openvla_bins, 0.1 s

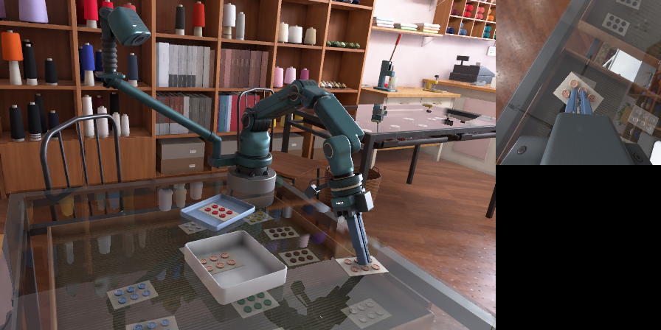R 238 190 772, 24 97 4, -64 19 -75, 4. Camera 426, 8 -94 -32

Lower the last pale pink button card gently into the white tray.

123 124 137 128 128 128 23
